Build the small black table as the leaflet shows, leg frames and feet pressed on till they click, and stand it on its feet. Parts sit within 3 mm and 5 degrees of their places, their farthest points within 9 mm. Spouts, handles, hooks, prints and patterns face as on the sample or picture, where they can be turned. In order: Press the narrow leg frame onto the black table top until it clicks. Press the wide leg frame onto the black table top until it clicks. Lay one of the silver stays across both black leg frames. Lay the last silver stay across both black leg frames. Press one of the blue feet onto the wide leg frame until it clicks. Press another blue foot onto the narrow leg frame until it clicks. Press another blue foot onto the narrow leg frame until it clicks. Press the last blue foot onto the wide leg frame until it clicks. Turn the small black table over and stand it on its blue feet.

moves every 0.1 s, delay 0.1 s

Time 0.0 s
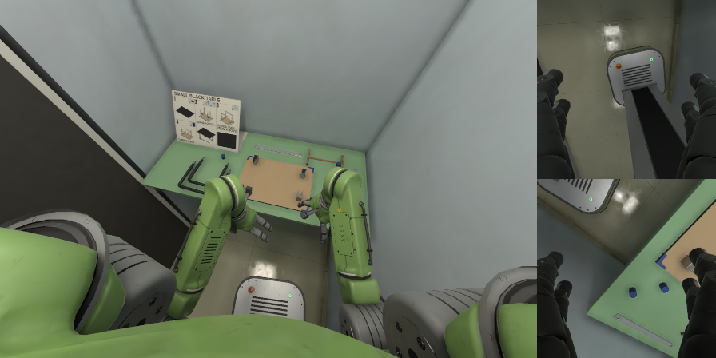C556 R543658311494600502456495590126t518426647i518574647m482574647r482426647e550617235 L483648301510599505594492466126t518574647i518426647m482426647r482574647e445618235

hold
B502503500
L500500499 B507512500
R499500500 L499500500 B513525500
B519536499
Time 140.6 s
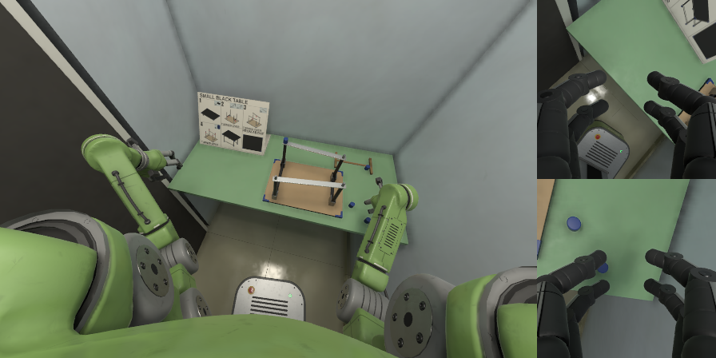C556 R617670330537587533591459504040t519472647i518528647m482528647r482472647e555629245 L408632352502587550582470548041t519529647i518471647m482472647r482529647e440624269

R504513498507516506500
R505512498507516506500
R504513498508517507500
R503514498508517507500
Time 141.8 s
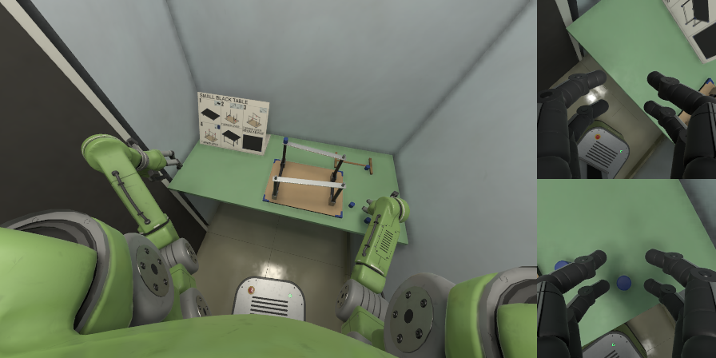C556 R621687329536587534573496432040t519472647i518528647m482528647r482472647e555632244 L408632352502587550582470548041t519529647i518471647m482472647r482529647e440624269

R500504499502506502500
R500502499501503501500
R500501499
hold
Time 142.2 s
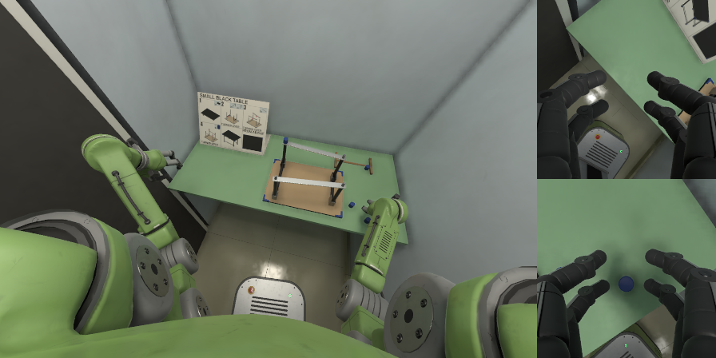C556 R621689329536587534568500427040t519472647i518528647m482528647r482472647e555632244 L408632352502587550582470548041t519529647i518471647m482472647r482529647e440624269

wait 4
R499499499
hold
hold
hold
R500505499501501500500t500501500i500499500m500499500r500501500
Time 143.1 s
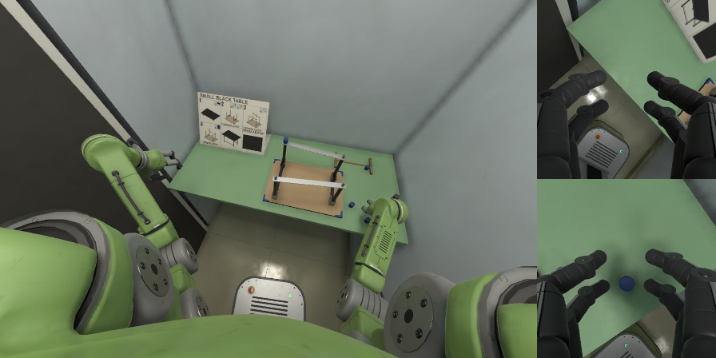C556 R621689329536587534568500427040t519472647i518528647m482528647r482472647e555632244 L408632352502587550582470548041t519529647i518471647m482472647r482529647e440624269

R499511499t500509498i500487497m500487497r500512497
R499518499t500503500i500498500m500498500r500502500
R500521499t500507498i500491498m500491498r500509498
R500520498t500498501i500503501m500503501r500498501
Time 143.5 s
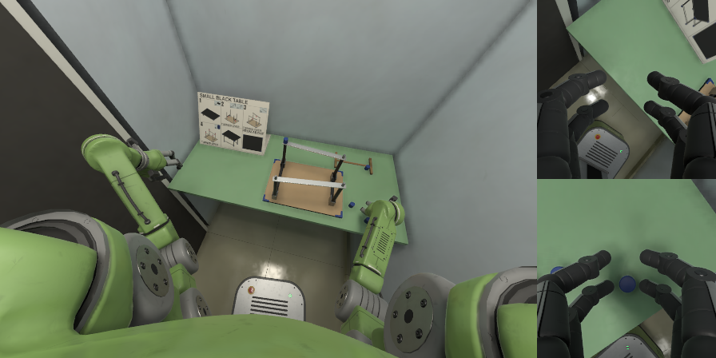C556 R621693330537587534568500426027t519478646i518521645m482521645r482478645e555633244 L408632352502586550582470548041t519529647i518471647m482472647r482529647e440624269

R500515499
R500509499t500497501
R500505499
hold
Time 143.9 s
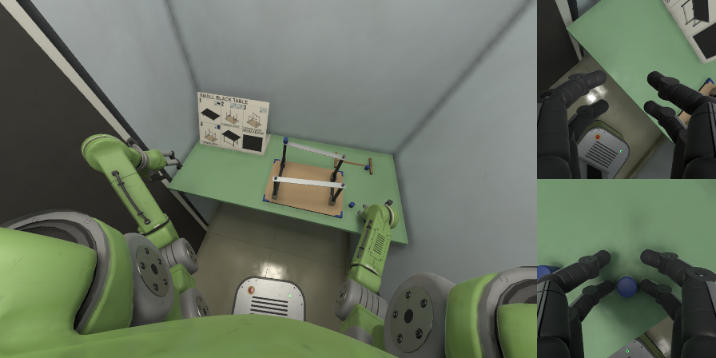C556 R621700329537587534568500426031t519476647i518523646m482523646r482477646e555634245 L408632352502587550582470548041t519529647i518471647m482472647r482529647e440624269

hold
hold
Rm500490500r500510500
Rm500484494r500516494
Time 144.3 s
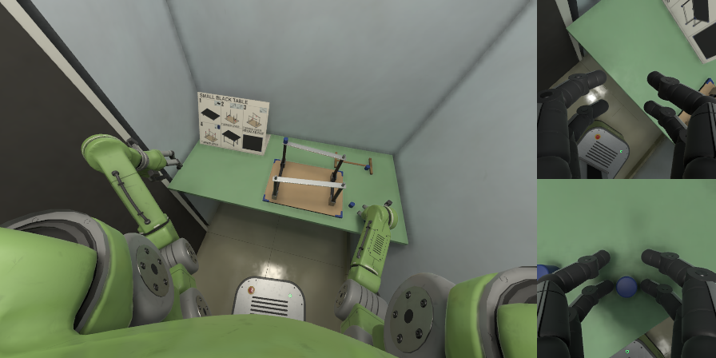C556 R621701329537587534568500426032t519476647i518523646m482523646r482477646e555635245 L408632352502587550582470548041t519529647i518471647m482472647r482529647e440624269

Rm500484494r500516494
Rm500484493r500516493
Rm500484493r500516493
hold
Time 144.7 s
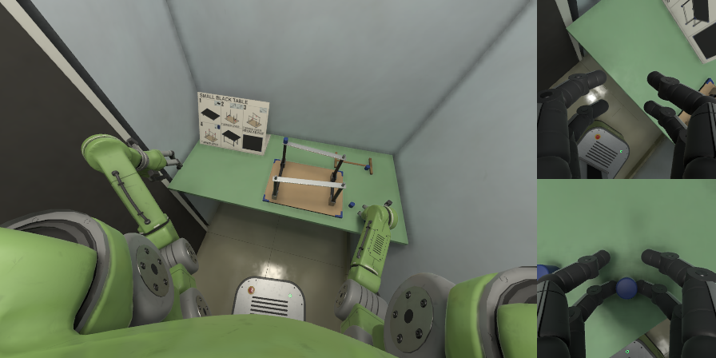C556 R621701329537587534568500426032t519476647i518523646m482517645r482483645e555634245 L408632352502587550582470548041t519529647i518471647m482472647r482529647e440624269

hold
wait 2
R500497499
R500494499
R500489499500499499500
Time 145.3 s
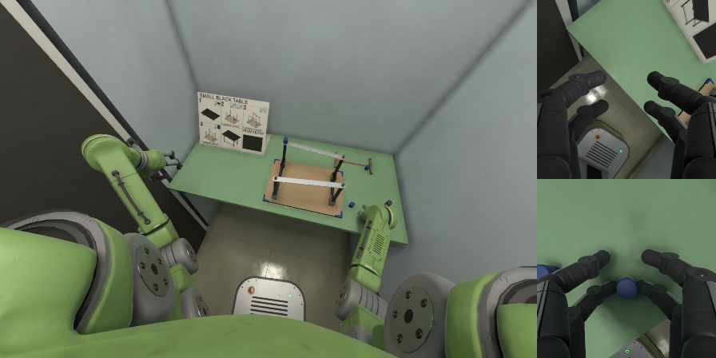C556 R621701329537587534568500426032t519476647i518523646m482516644r482483645e555634244 L408632352502587550582470548041t519529647i518471647m482472647r482529647e440624269

R500485499499497499500e499500499
R500482500497494498500
R500482499495491497500
R500484499494488496500
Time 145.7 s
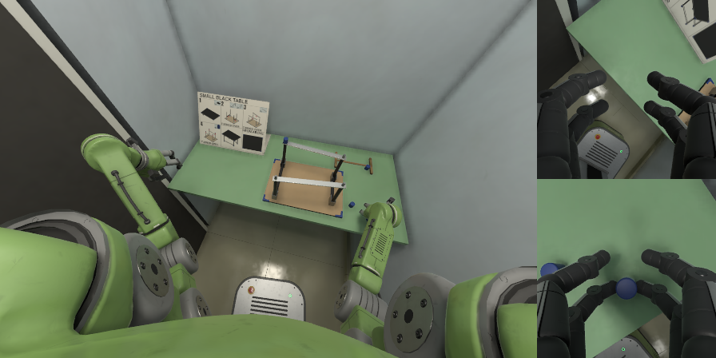C556 R621695329537587534571498430032t519476647i518523646m482516644r482483645e555634244 L408632352502586550582470548041t519529647i518471647m482472647r482529647e440624269

R500486500492485496500
R499488500492484495500
R499490500492483495500
R499491500492483495500
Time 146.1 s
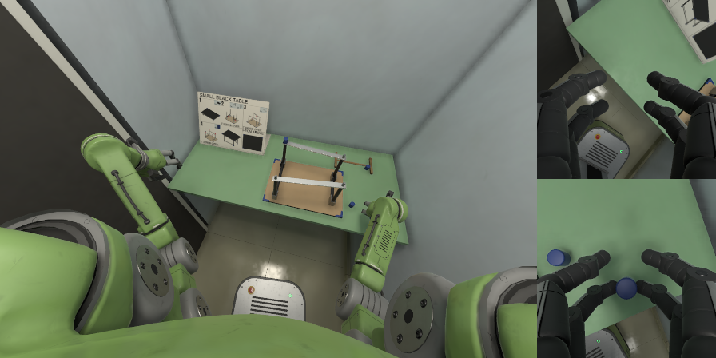C556 R620689329535588532583486447032t519476647i518523646m482516644r482483645e556632245 L408632352502587550582470548041t519529647i518471647m482472647r482529647e440624269

R499490500492483495500
R498490500491483495500
R498490500491483495500
R498491500492483495500
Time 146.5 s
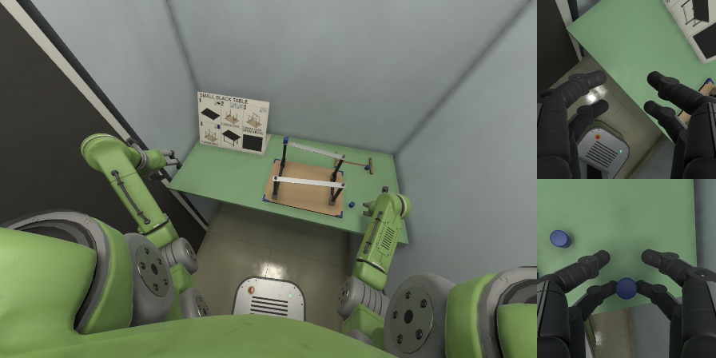C556 R620685330534589530592474472032t519476647i518523646m482516644r482483645e556631246 L408632352502586550582470548041t519529647i518471647m482472647r482529647e440624269

R498491500492482495500
R498491500492482495500
R498490501492483495500
R497491501492483496500
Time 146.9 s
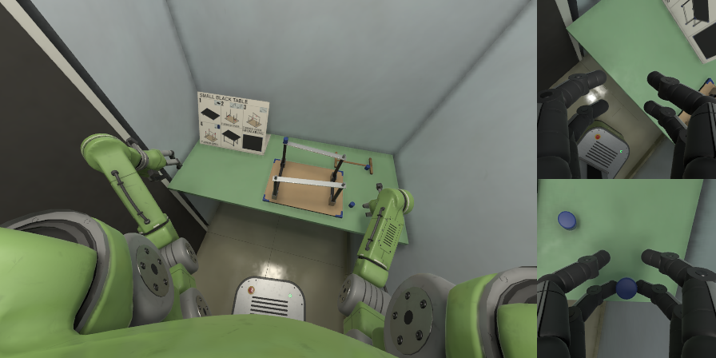C556 R619681330533590528594465500032t519476647i518523646m482516644r482483645e557630247 L408632352502587550582470548041t519529647i518471647m482472647r482529647e440624269

R497491501492482496500
R498491500492483496500
R498490500493483495500
R497491500493482495500
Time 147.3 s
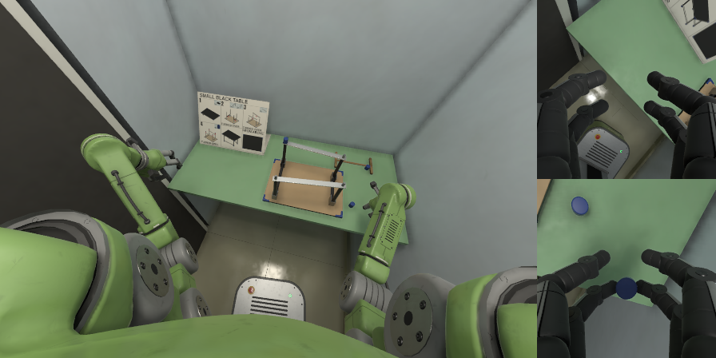C556 R618678331532591526589462525032t519476647i518523646m482516644r482483645e558629249 L408632352502587550582470548041t519529647i518471647m482472647r482529647e440624269

R496491501492482496500
R496491501492483496500
R497491501492483496500
R497491501492482496500
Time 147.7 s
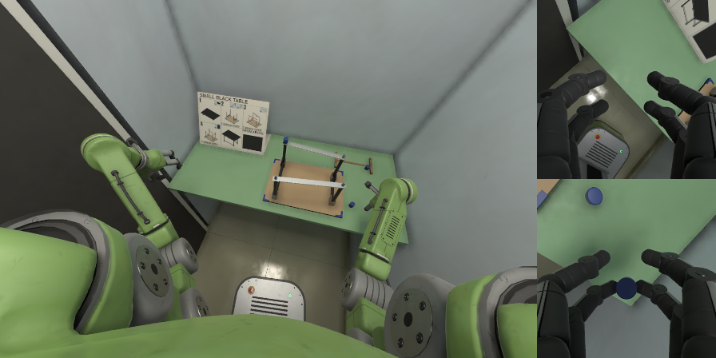C556 R616674331531592524574461554032t519476647i518523646m482516644r482483645e558628250 L408632352502586550582470548041t519529647i518471647m482472647r482529647e440624269

R497491501493482496500
R496492501493482496500
R495492501492483496500
R495492501492483496500
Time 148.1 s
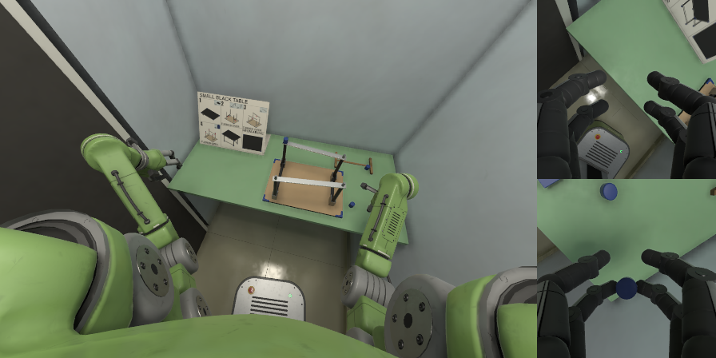C556 R615670332531592522554464576032t519476647i518523646m482516644r482483645e559627252 L408632352502587550582470548041t519529647i518471647m482472647r482529647e440624269

R496492501493482496500
R496491501493482496500
R495491502492482496500
R495492502492482496500
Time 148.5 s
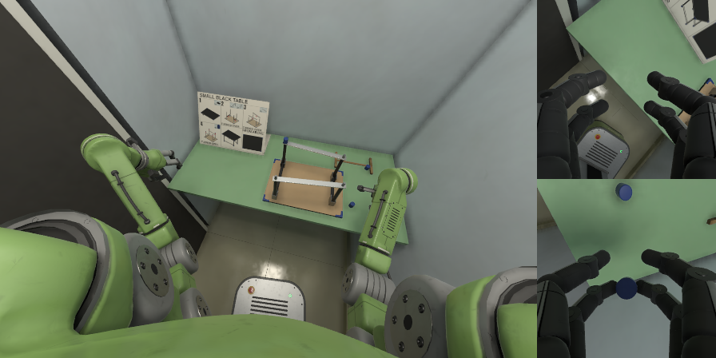C556 R613667333531593520530471591032t519476647i518523646m482516644r482483645e559626253 L408632352502587550582470548041t519529647i518471647m482472647r482529647e440624269

R495493501492482496500
R495493501493483497500
R495492501493483497500
R495492502492482496500
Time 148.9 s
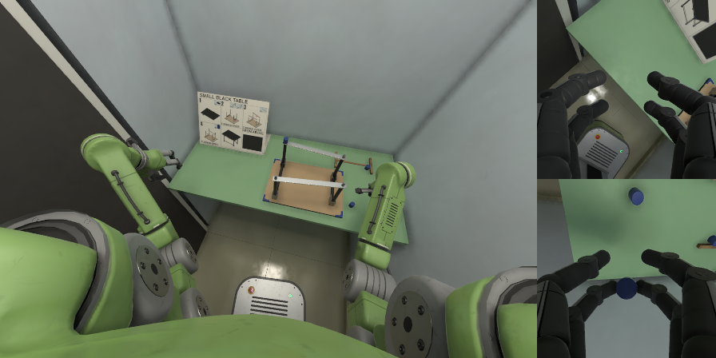C556 R611664334531593517503481598032t519476647i518523646m482516644r482483645e559625255 L408632352502587550582470548041t519529647i518471647m482472647r482529647e440624269

R495493502492482496500
R496494501494486497500
R497496500496490499500
R498498500
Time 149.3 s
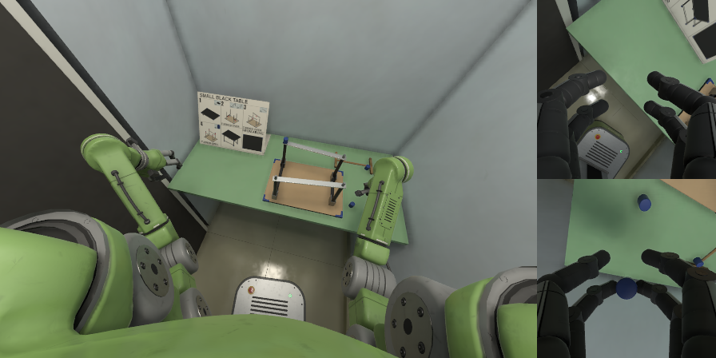C556 R609661335532593515478492597032t519476647i518523646m482516644r482483645e559624257 L408632352502587550582470548041t519529647i518471647m482472647r482529647e440624269

R500499499499498500500
Re500506501
hold
hold
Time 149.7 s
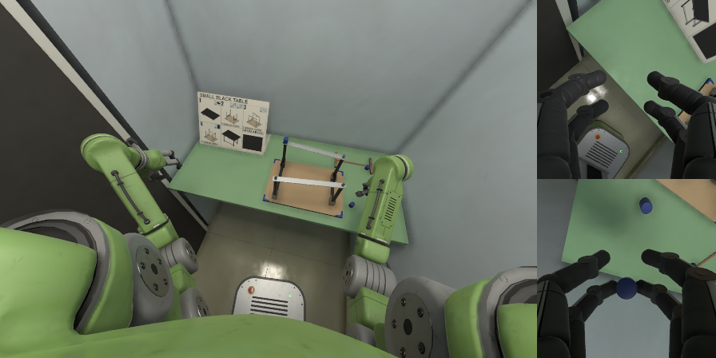C556 R608660335532594515473494596032t519476647i518523646m482516644r482483645e559624258 L408632352502586550582470548041t519529647i518471647m482472647r482529647e440624269

R498498500499497499500
R497497500497492498500
R496495501495487497500
R495494502493484497500
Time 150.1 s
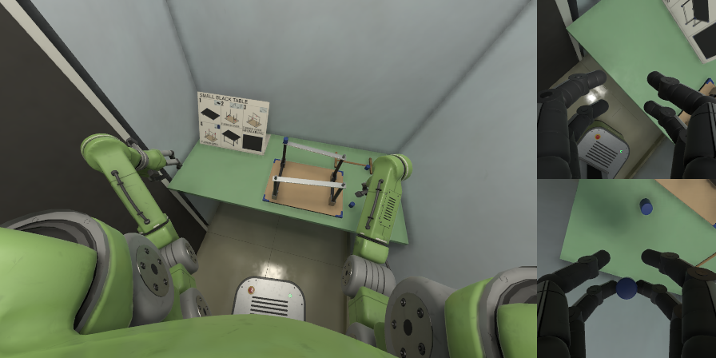C556 R607660335532594515468496595032t519476647i518523646m482516644r482483645e559625258 L408632352502587550582470548041t519529647i518471647m482472647r482529647e440624269

R494493502492482497500
R494493502492482497500
R494493502493482497500
R494493502493482497500
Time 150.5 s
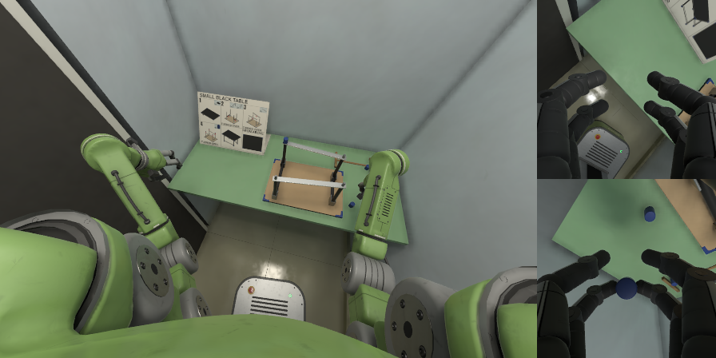C556 R605657336533594513445508583032t519476647i518523646m482516644r482483645e559624260 L408632352502587550582470548041t519529647i518471647m482472647r482529647e440624269

R493494501492482497500
R493494502492483497500
R494494502492483497500
R494494502492482497500
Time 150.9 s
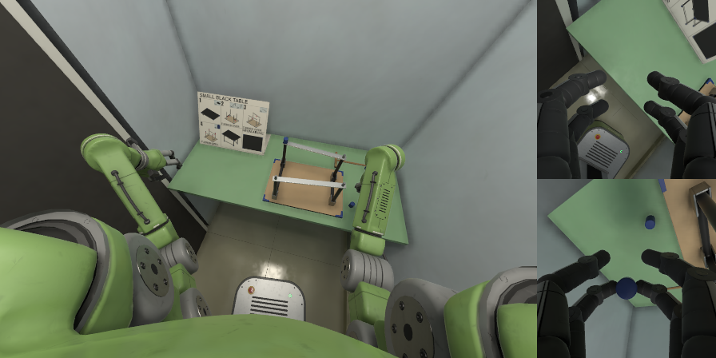C556 R602655337534593511426520564032t519476647i518523646m482516644r482483645e559623262 L408632352502586550582470548041t519529647i518471647m482472647r482529647e440624269

R493494502492482497500
R493494502492482497500
R493494502492482497500
R493495502492482497500
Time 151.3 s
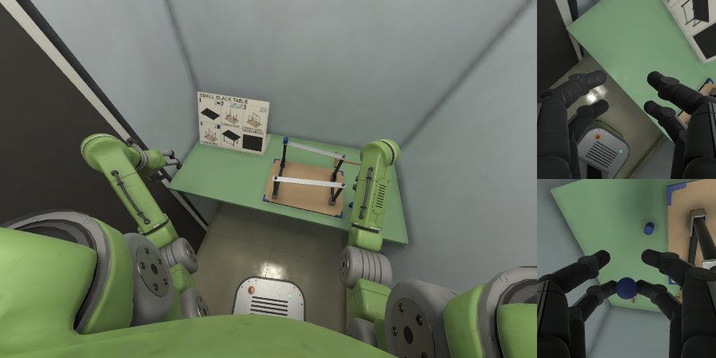C556 R600652339536593509413530539032t519476647i518523646m482516644r482483645e558622264 L408632352502587550582470548041t519529647i518471647m482472647r482529647e440624269

R493495502492482498500
R493495502492483498500
R493494503492483497500
R493495502492482497500
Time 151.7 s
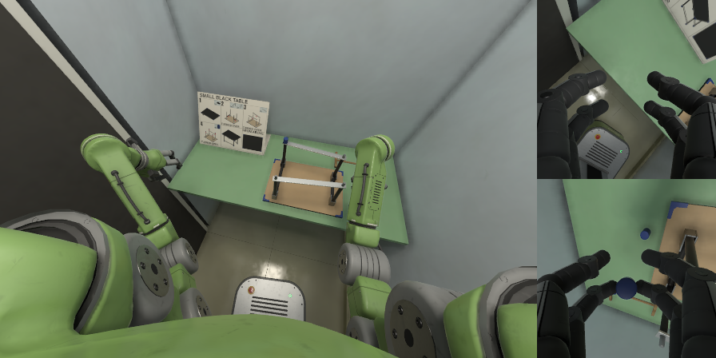C556 R597650340537593507407536511032t519476647i518523646m482516644r482483645e557621266 L408632352502587550582470548041t519529647i518471647m482472647r482529647e440624269

R493495502492482497500
R493495502492482498500
R493496503492483498500
R493496502492483497500
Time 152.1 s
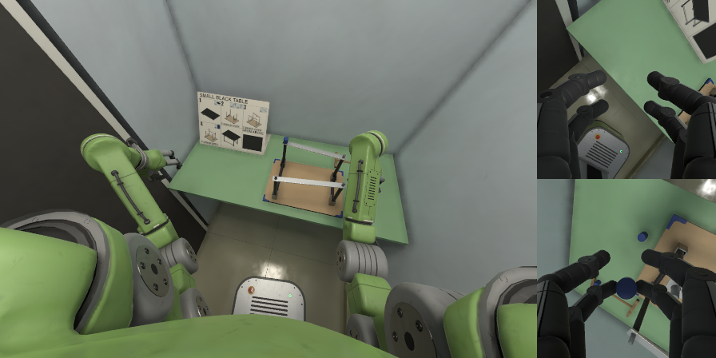C556 R594648341539592506410539482032t519476647i518523646m482516644r482483645e556621268 L408632352502587550582470548041t519529647i518471647m482472647r482529647e440624268

R492496502491482497500
R492496502491482498500
R492496503491483498500
R493496502492483497500
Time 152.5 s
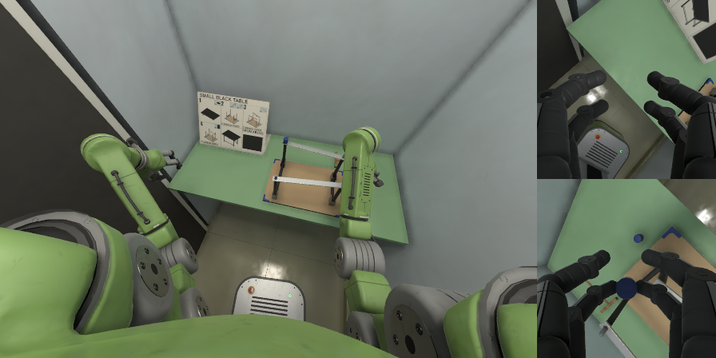C556 R590647343541591505420538454032t519476647i518523646m482516644r482483645e555620270 L408632352502587550582470548041t519529647i518471647m482472647r482529647e440624268

R493496503492482497500
R493496502491482498500
R492497502491483498500
R492497502491483498500
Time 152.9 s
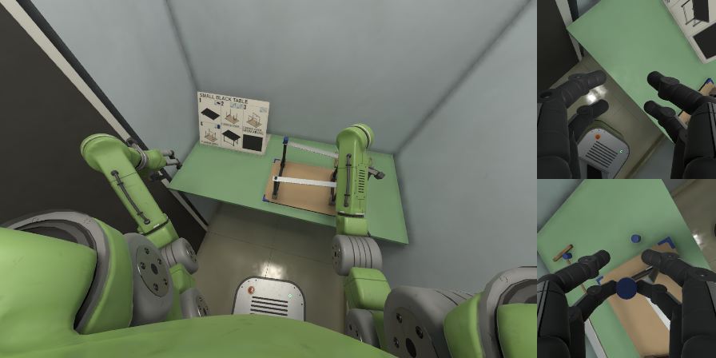C556 R587645344543590504436533430032t519476647i518523646m482516644r482483645e554620272 L408632352502587550582470548041t519529647i518471647m482472647r482529647e440624268

R492497503491483497500
R492497503491483497500e496496504
R492498503491483498500
R492498502491483498500
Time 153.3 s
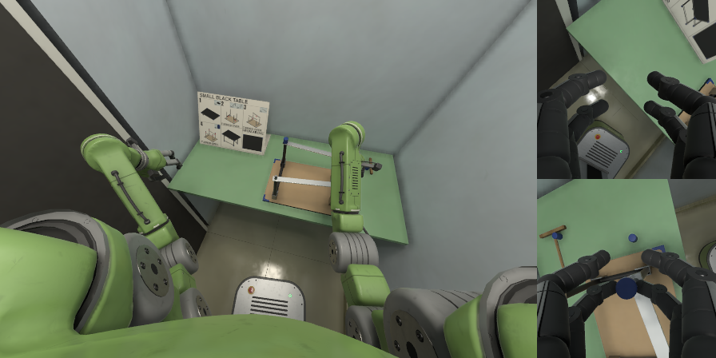C556 R584645346546589503458524413032t519476647i518523646m482516644r482483645e552619273 L408632352502587550582470548041t519529647i518471647m482472647r482529647e440624268

R492499502491482498500e496496502 Le500501501
R492499503491482498500
R493499502491484497500
R493500502492485497500
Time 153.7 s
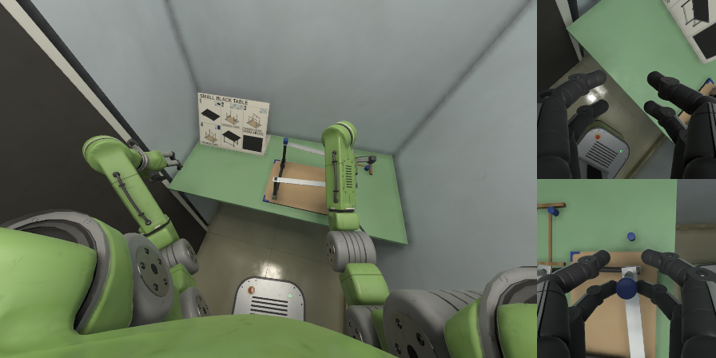C556 R580645348548588503483512402032t519476647i518523646m482516644r482483645e550619274 L408633352502586550582470548041t519529647i518471647m482472647r482529647e440625268

R495500501493488498500
R496500501495491499500
R497500500497494500500
R499500499499497500500
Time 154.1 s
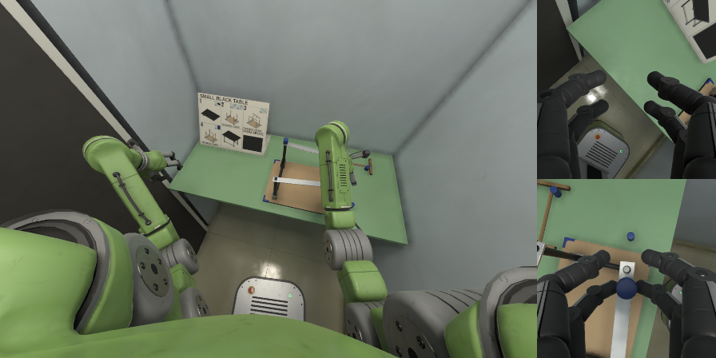C556 R578645349550587502501502400032t519476647i518523646m482516644r482483645e549619275 L408633352502587550582470548041t519529647i518471647m482472647r482529647e440625268

hold
R501500499500500500500
hold
hold
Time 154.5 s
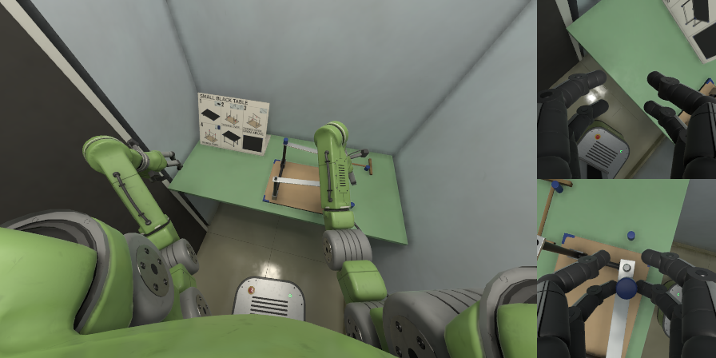C556 R577645349550587503504501400032t519476647i518523646m482516644r482483645e549619275 L408633352502586550582470548041t519529647i518471647m482472647r482529647e440625268

R504500499
R507502499
R512505499499500499500
R515508500
